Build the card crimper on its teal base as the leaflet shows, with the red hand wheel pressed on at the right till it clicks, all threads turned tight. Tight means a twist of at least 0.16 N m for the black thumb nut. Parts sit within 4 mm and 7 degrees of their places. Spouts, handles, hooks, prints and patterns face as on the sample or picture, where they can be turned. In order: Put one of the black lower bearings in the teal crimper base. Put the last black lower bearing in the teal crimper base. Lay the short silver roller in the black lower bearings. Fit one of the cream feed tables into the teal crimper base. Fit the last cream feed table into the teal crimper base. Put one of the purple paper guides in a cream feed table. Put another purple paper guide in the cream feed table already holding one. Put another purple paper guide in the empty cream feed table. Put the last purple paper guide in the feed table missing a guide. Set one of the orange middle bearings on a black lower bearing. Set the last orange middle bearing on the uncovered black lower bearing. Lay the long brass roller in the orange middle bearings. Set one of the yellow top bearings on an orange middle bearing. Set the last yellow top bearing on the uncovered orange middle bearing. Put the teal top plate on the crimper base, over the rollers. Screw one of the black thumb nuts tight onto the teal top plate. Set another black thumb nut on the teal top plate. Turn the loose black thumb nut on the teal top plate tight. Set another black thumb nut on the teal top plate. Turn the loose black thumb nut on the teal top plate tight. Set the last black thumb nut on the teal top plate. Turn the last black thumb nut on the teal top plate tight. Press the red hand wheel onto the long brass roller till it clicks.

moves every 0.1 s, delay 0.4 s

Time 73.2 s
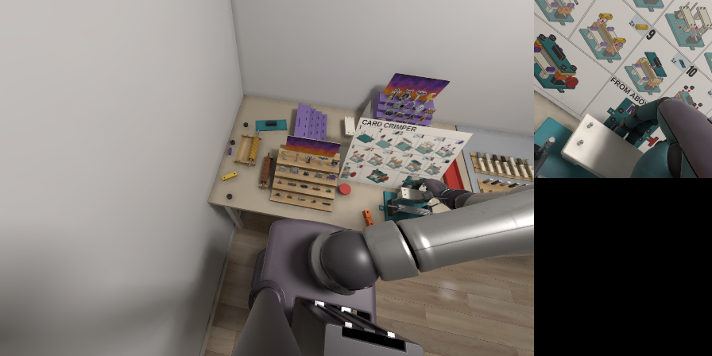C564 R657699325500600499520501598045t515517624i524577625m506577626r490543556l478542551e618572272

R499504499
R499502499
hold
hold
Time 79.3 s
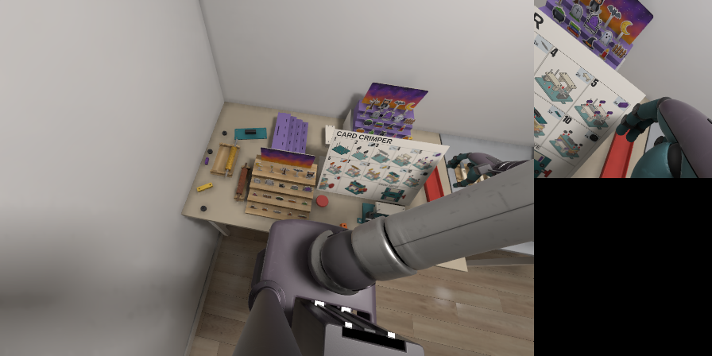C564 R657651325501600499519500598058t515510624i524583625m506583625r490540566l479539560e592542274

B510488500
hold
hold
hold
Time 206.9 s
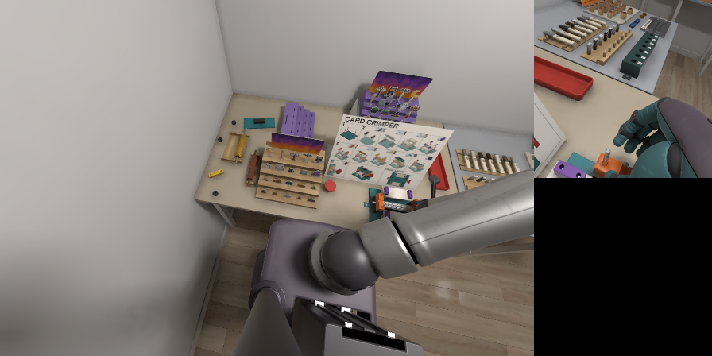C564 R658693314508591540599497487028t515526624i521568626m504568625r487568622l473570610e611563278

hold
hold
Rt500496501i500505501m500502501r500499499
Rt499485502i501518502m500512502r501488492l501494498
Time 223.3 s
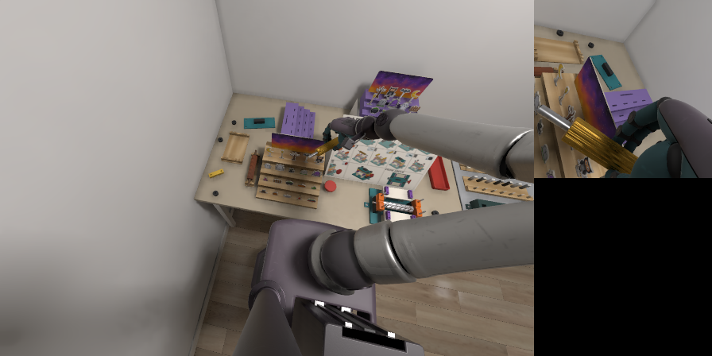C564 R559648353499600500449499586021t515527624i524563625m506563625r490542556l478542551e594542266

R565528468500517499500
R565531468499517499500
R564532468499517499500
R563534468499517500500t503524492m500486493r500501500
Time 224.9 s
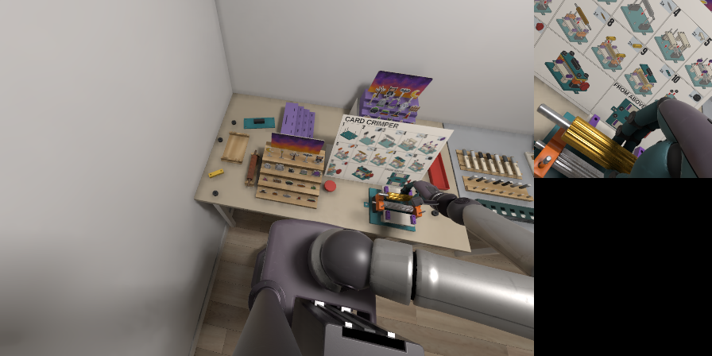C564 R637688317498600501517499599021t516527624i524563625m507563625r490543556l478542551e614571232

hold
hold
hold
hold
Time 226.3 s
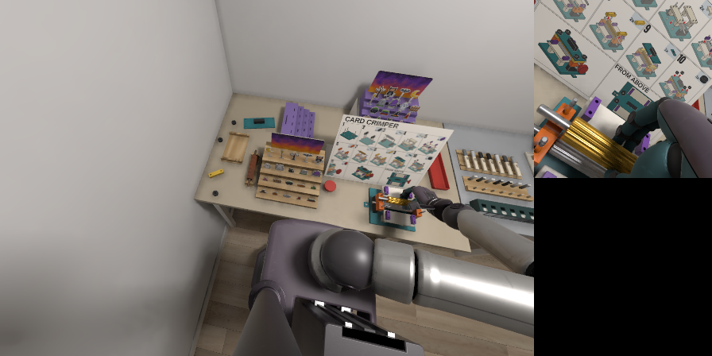C564 R639694315499600500519500598021t516527624i524563625m507563625r490543556l478542551e617577232

R500502500500499497500
R500503500500499497500
R499504500
R498505500500499498500
R497504500
R495502500
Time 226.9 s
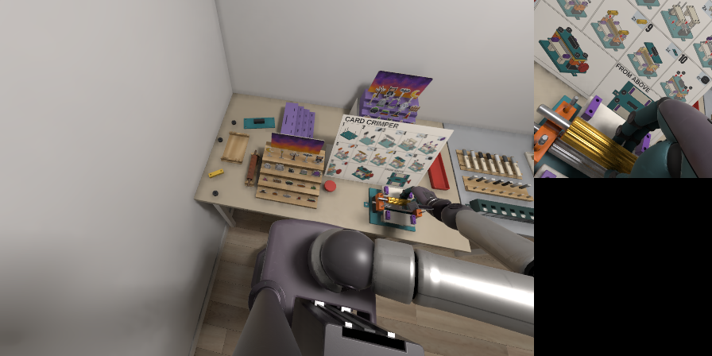C564 R639695315501600500518500598021t516527624i524563625m507563625r490543556l478542551e618577233

R495502500500500502500
R497502500500500503500
R499503500501500504500
R501503499501500504500
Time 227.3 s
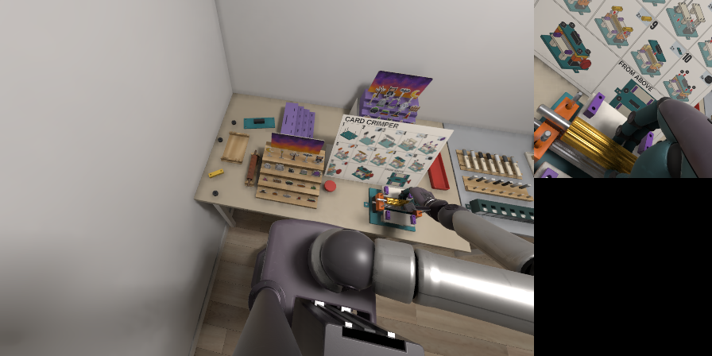C564 R639697316502600500517500598021t516527624i524563625m507563625r490543556l478542551e618579233

R501504499
R500504499500500502500
R500503500
hold
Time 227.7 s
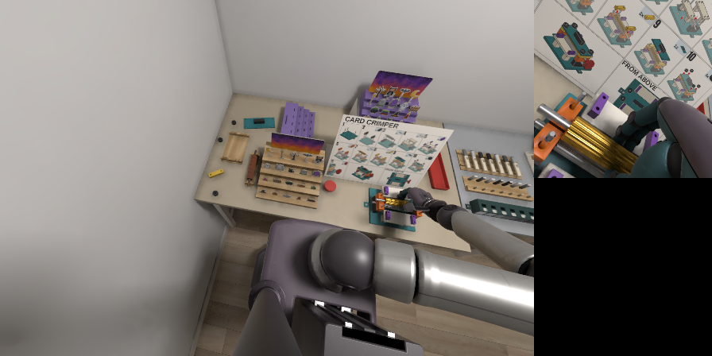C564 R638699316500600500517500598021t516527624i524563625m507563625r490543556l478542551e619580233

hold
hold
hold
hold
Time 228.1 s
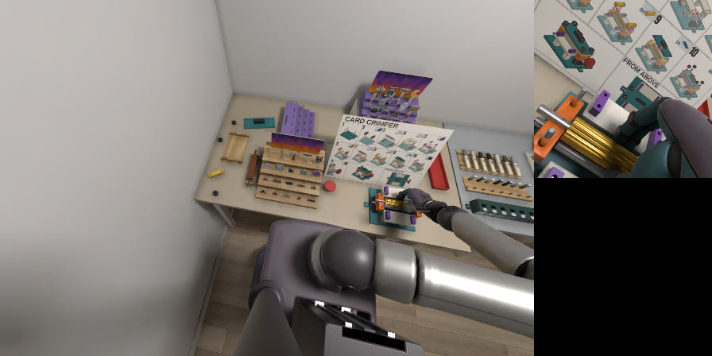C564 R639700316497600501517500598021t516527624i524563625m507563625r490543556l478542551e620583232

R499500499t500514496i499495498m499492497
Rt500501500i500499500m500499500
Rt500498500i500502500m500502500
Rt500496500i500504500m500504500
Rt500494500i500508500m500508500r500499502l500499501
Rt499495500m500508500l501498503
Rt499499500m500505500r500498506l501497504
Rm499501500r500499504l501499505
hold
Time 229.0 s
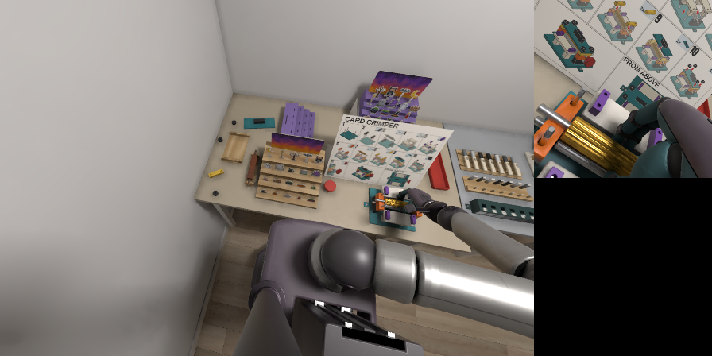C564 R639701316497600501517500598028t516523625i524566625m507566625r490543556l478542551e620584232

Rr500500502l500499503
Rl500500502
Rr500500502l500500502
R499499500i499499500r500500502
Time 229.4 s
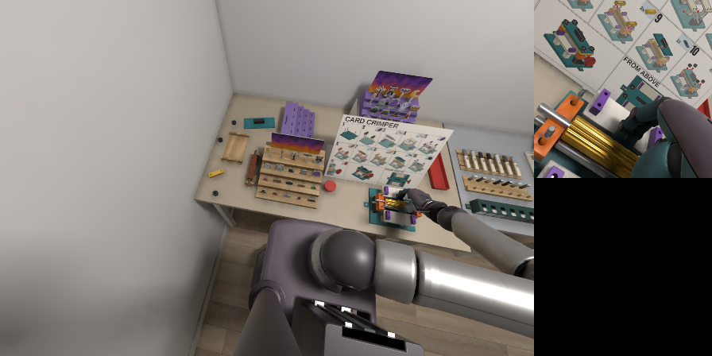C564 R639701316497600501517500598036t515521625i524572626m507572625r490541562l479539556e620584232

hold
Rr500500502
R499496500
R499490500r500499501
R496479501500499500500
R490464502500497500500
R476458505500493499500t500497500i500504500m500504500
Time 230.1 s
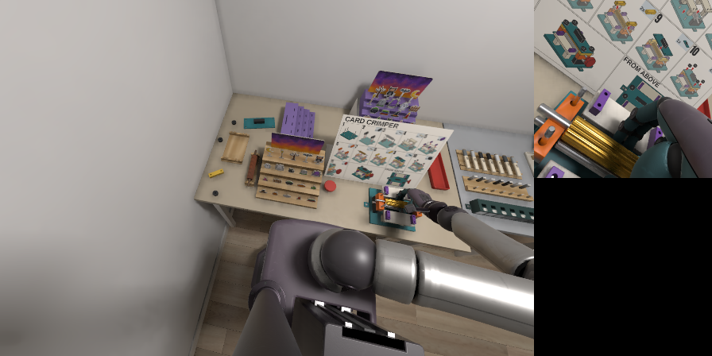C564 R639701316497600501517500598036t515521625i523571626m506572625r490541565l478539559e620584232

R457462509500487498500
R439472512500482498500t500494500i500506500m500506500
R429480514500479498500t500496500
R425484516500477498500t500494500i500505500m500505500
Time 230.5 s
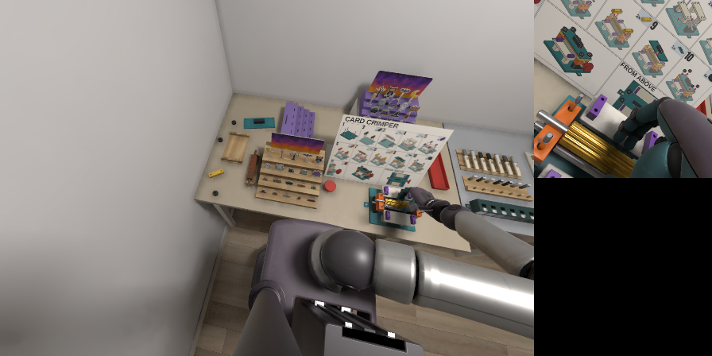C564 R638696316497600500517500599036t515521625i523571626m506572625r490540566l479539559e618580231

R423485516500477498500t500496500
R423485516500477498500t500495500i500506500m500505500
R422485516501477498500t500496500
R422486516501477499500t500495500i500505500m500505500
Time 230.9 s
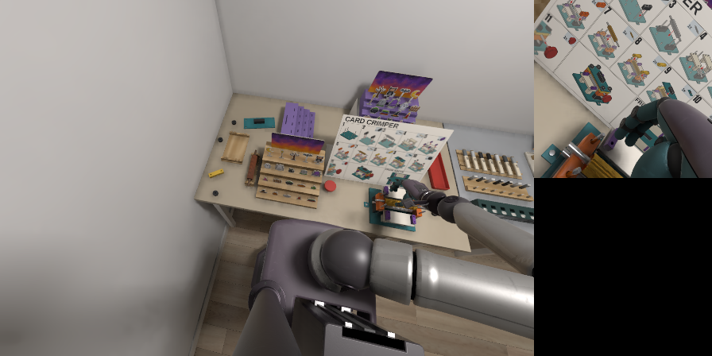C564 R624686319499600500501500600046t515516625i523577626m506578625r490540566l479539559e614570232

R422487516501476499500t500496500m500504500
R422488515501476499500t500495500i500505500m500505500
R422489515501476499500
R422491515501477498500t500495500i500504500m500504500
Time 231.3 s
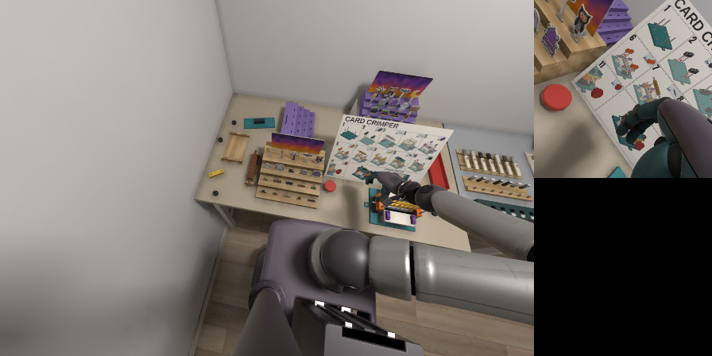C564 R600681324502600500477500597057t515511625i523583626m506583625r490540566l479539559e612563240

R422493515502477499500t500497500m500503500
R422495515502476499500
R422497515502476499500
R422499515502476499500t500496500i500504500m500503500
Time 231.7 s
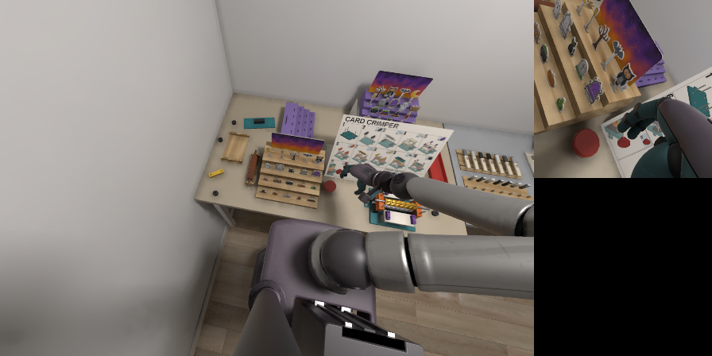C564 R577677330503600502453500588068t515506625i523588626m506588625r490540566l479539559e611558252

R422502515502476499500
R422504515502477499500t500495500i500505500m500505500
R422506515502477499500
R423508515502477499500
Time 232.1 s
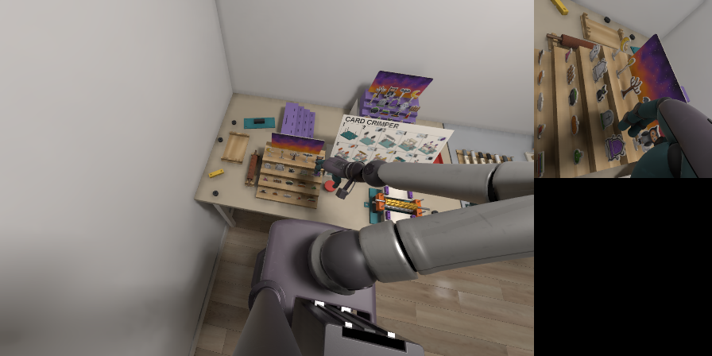C564 R553675335504600504432500574073t515503625i523590626m506591625r490540566l479539559e606554272

R423510515502476499500
R423513514502476499500
R423515514503477499500
R424517514503477499500
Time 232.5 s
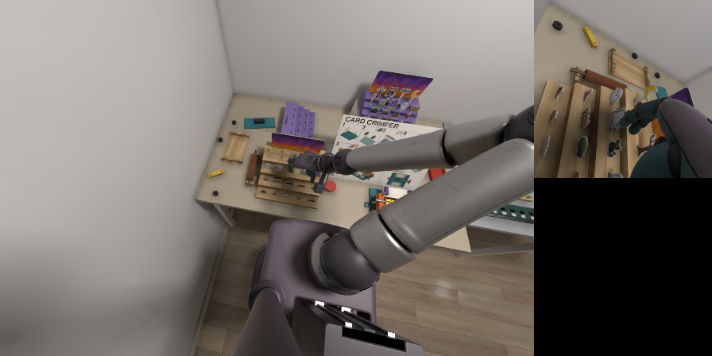C564 R530677340504600507416500555084t515497625i523596626m506596625r490540566l479539559e595553295

R425519514503477500500
R426520513502477500500
R427521514502477500500
R427521514502477500500
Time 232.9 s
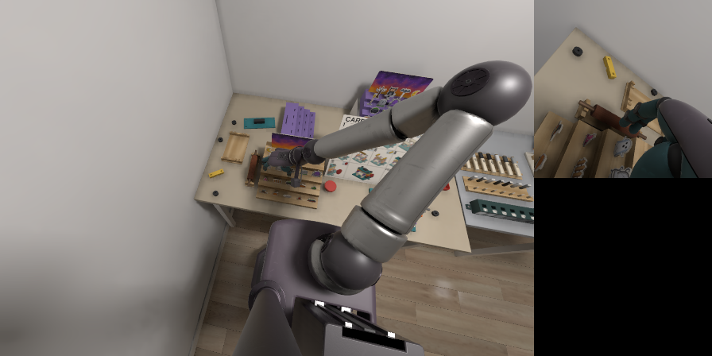C564 R506680345503599510405500532085t515497625i523596626m506596625r490540566l479539559e579557314

R427522514503477500500
R427522514503478501500
R427522514503478501500
R429521514502478501500
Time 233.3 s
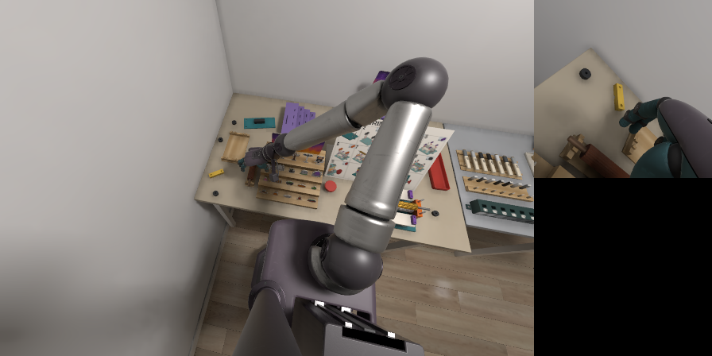C564 R481687351501599513400500505085t515497625i523596626m506596625r490540566l479539559e561570331

R433520513502479501500
R442518511502482501500
R456513508502486501500
R471509505501491501500
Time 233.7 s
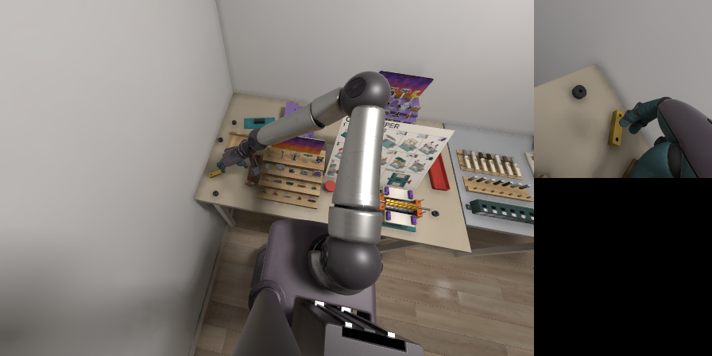C564 R461693355498599515401500484085t515497625i523596626m506596625r490540566l479539559e551582339

R485504502
hold
hold
hold
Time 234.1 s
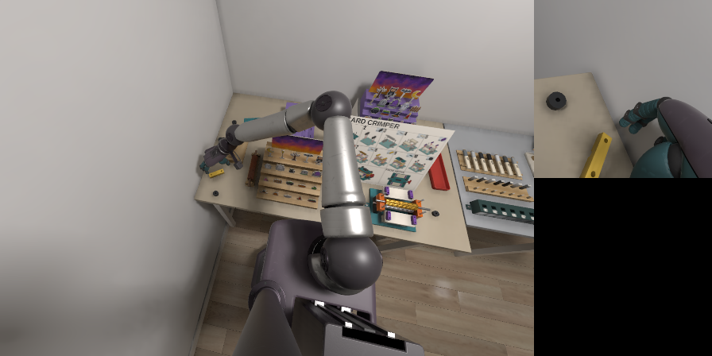C564 R441699359494599516407500464085t515497625i523596626m506596625r490540566l479539559e539598343

hold
hold
hold
R502499498
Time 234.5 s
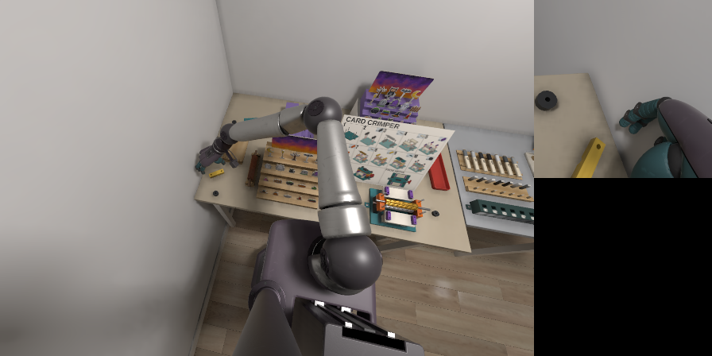C564 R437701360493599516408500460085t515497625i523596626m506596625r490540566l479539559e536602343

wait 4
R501504499
R501509499
R501520499
R501528499
R501532499
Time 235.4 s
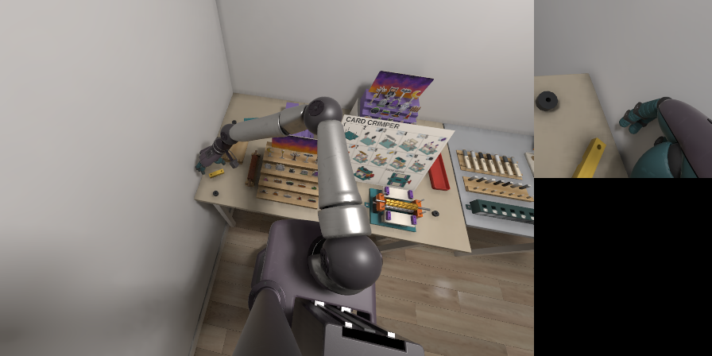C564 R438701360493599516408500460085t515497625i523596626m506596625r490540566l479539559e536602343

R501531498
R501524499
R501518499
hold
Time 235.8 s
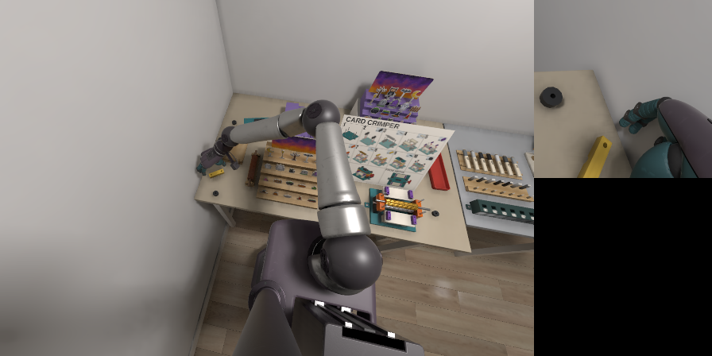C564 R438705360493599516408500460085t515497625i523596626m506596625r490540566l479539559e536605344

R501505499
hold
hold
hold
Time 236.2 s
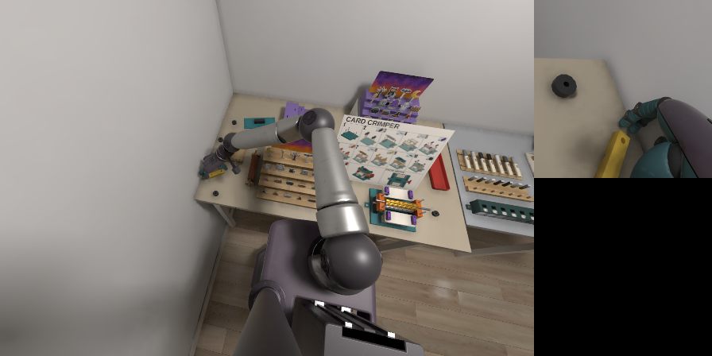C564 R438714360493599516408500460085t515497625i523596626m506596625r490540566l479539559e535612344

Rt500504500i500496500m500495500
hold
Rm500495500
Rt500503500i500496500m500495500
Rt500504500m500495500
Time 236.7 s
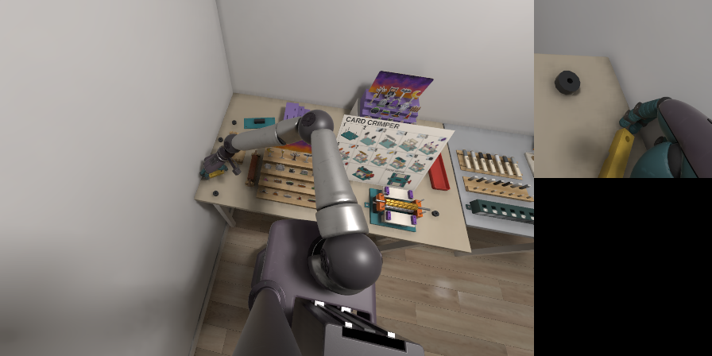C564 R438716360493599516408500460084t515497625i523596626m506596625r490540566l479539559e534613344

Ri501496500m500495500
Rt500503500i501496500m500495500
Rt500498500i500495500m500501500
Ri500495500m500501500
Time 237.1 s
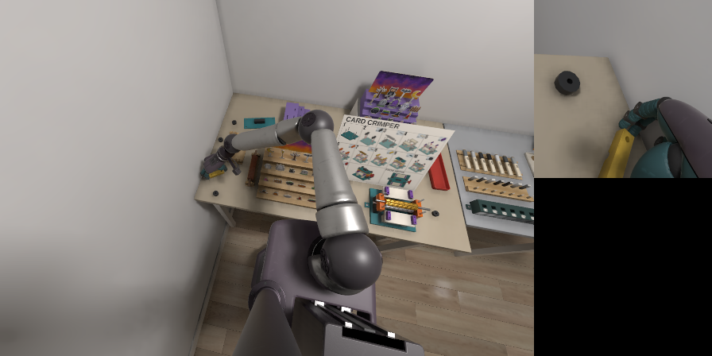C564 R438716360493599516408500460073t515503625i523592625m506589625r490540566l479539559e534613344

Ri500495500
Ri500495500
Rt500499500i500495500
Ri500494500
hold
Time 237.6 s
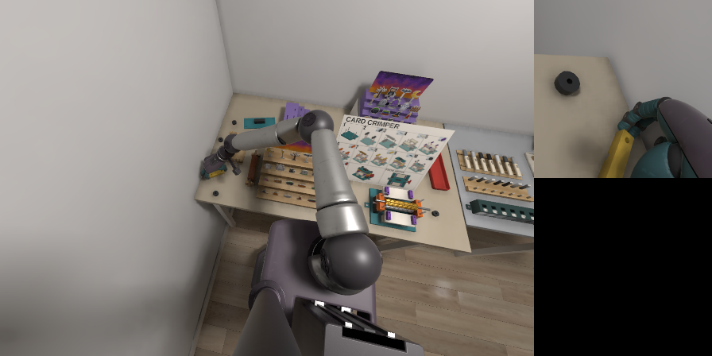C564 R438716360493599516408500460072t515501625i524588625m506588626r490540566l479539559e535613344

Rt500501500i500499500m500499500
Rt501507500i500498500m500497499r500500499
Rt501512501i500495500m500494499r500500497l500500497
Rt501513500i500493500m500494499l501500497
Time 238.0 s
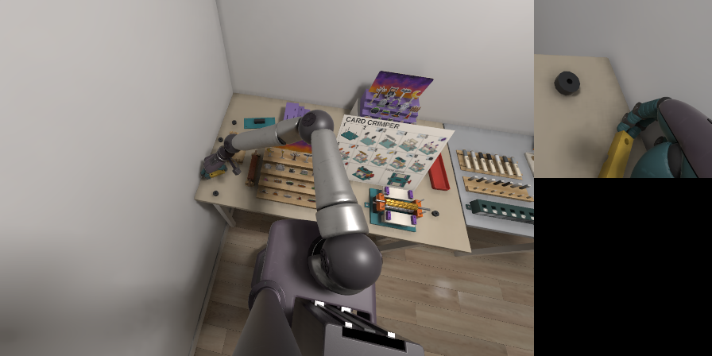C564 R438716360493599516408500460072t515500625i524585625m506588626r490540566l479539559e535613344

Rt500512501r500500497
Rt500513500i499491500m500494500r500500497l501501498
Ri499490500l501501498
Rr500500497l500500498
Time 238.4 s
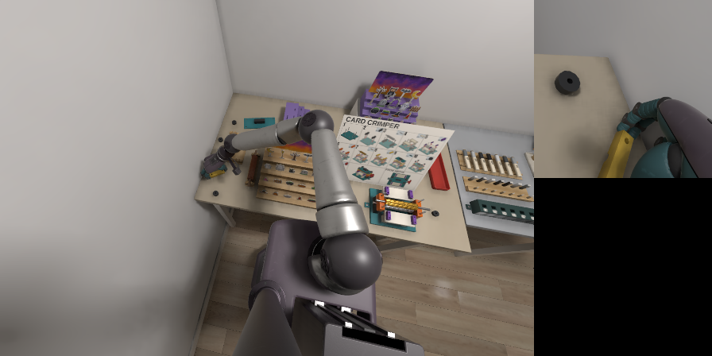C564 R438716360493599516408500460068t515503625i524586625m506586625r491540564l478539558e534613344

Rr500500497l500500498
hold
Ri500491500r499501498l500501498
R501496499
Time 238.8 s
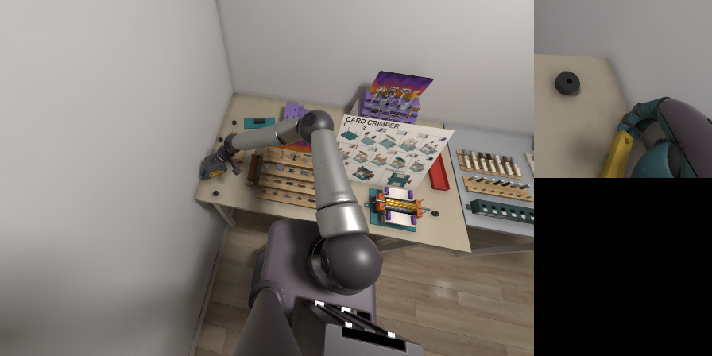C564 R438715360493599516408500460068t515503625i523585625m506585625r491540561l479540555e534613344

R501490499
R502477499501501500500r500501499l500501499
R504460498501502500500
R513447496501505500500
R526441493500509500500t501514500r500501499
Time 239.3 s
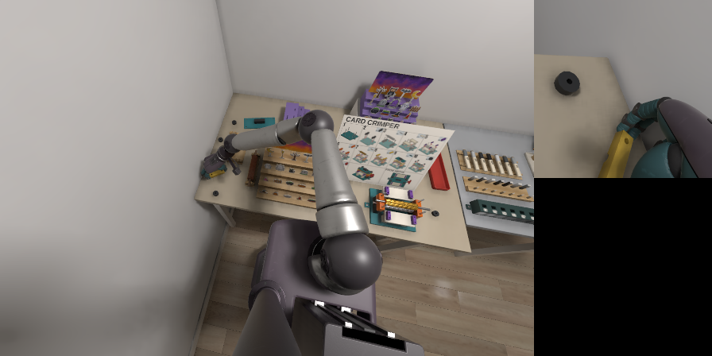C564 R438715360493599516408500460068t515503625i524585625m506585625r490540558l479541552e535613344

R542446489500514500500
R557457486499519500500
R567469484499522500500r500501499
R572477483499525500500
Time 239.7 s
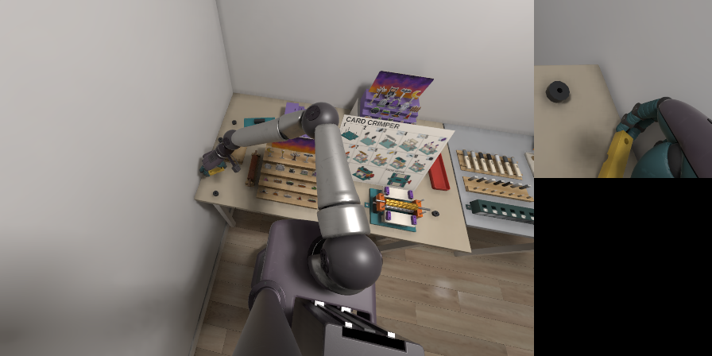C564 R439706360493598517408500462068t515502624i524584626m506585625r490541557l478542551e537604344

R574482482500525500500
R575484482500526500500
R576485482500526500500
R576485482500526500500
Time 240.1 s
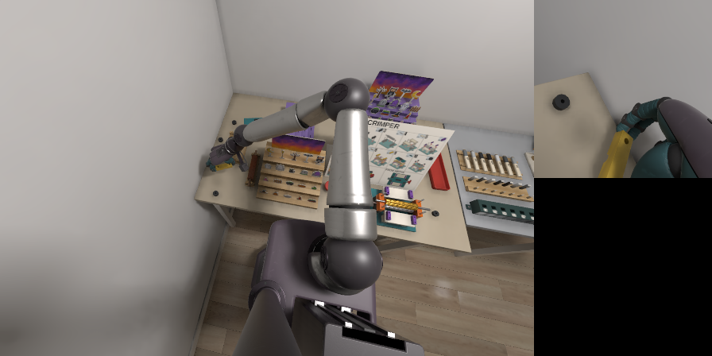C564 R453692356496598517402500478068t515502624i524585626m506585625r490542556l478542551e547583339

R576486482500526499500
R576487482500525499500
R576488482500526499500
R576489482500526500500e538477462
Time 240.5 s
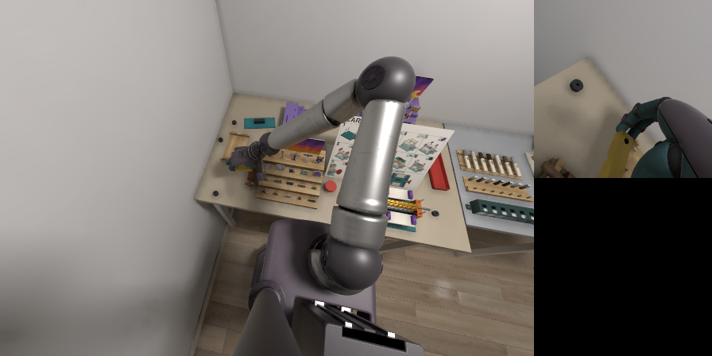C564 R476686351500598518400499505068t515502624i524585626m506585625r490543556l478542551e557566330

R576490483500526500500e540481461
R576492482500526500500e540484459
R576493483500526500500t502514500i499492499e537486457
R576494482500526500500e536488456
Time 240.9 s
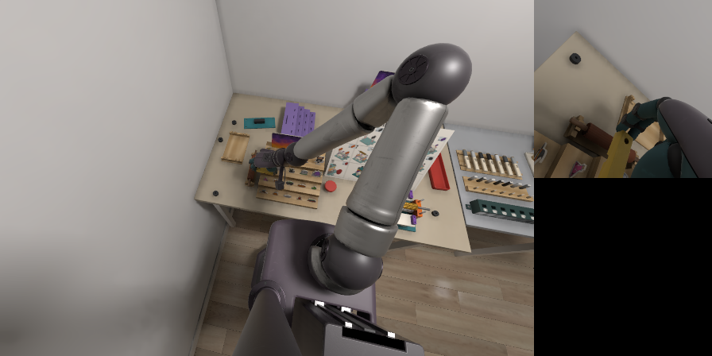C564 R499682346505598517405500532068t515502624i524585626m506585625r490543556l478542551e565554319

R576495482500526500500
R577497482499526500500
R577499482500526500500
R576500482500526500500
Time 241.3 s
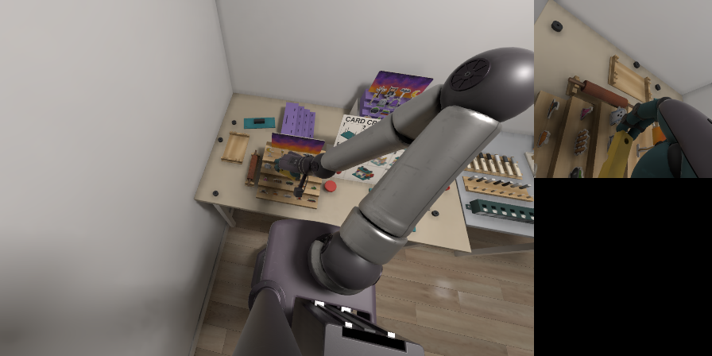C564 R522680341509598515418499557068t515502624i524585625m506585625r490543556l478542551e577549306

R576501482500526499500
R576502482500526499500
R576504483500526499500
R576505483500526500500
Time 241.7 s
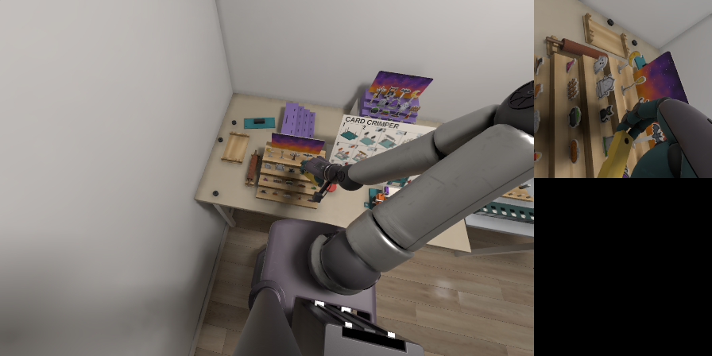C564 R546679336512599512437499577068t516502624i524585625m506585625r490543556l478542551e588547292

R576505483500526500500e518506460
R576505483500526500500
R576505482500526500500
R576505482500526500500
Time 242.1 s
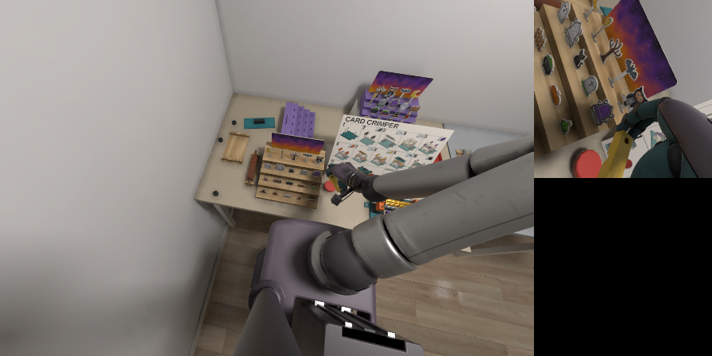C564 R569679331515598508460499592068t516502624i524585625m506585625r490543556l478542551e596546278

R574505483500526500500
R571505484500524500500
R558507487500520499500t500514500
R540510491500514499500
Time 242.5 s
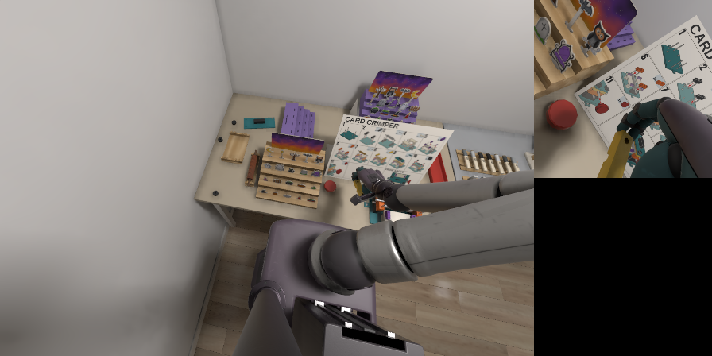C564 R593681326516599503487499599068t516502624i524585625m506585625r490543556l478542551e601548266

R521511494
hold
hold
hold
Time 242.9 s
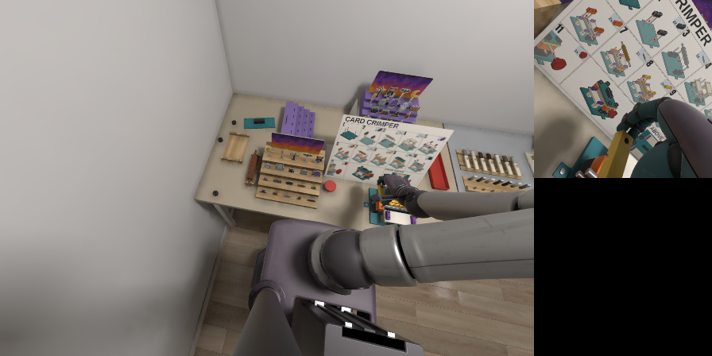C564 R615683321516599499513499599068t516502624i524585625m506585625r490543556l478542551e604551260

hold
hold
hold
R499500500
